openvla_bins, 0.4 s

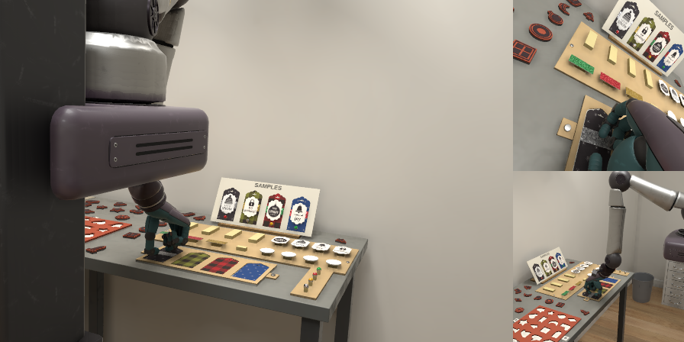R -209 187 1034, -9 99 10, 56 -3 83, 11, tips 18 28 106, 18 66 108, 6 44 74, -10 40 66, -22 39 60. Base. Camera 348, 6 -99 -15

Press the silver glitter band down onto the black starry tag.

127 136 128 127 128 129 31 128 128 128 128 128 128 128 128 128 128 128 128 128 128 128 128 128 128
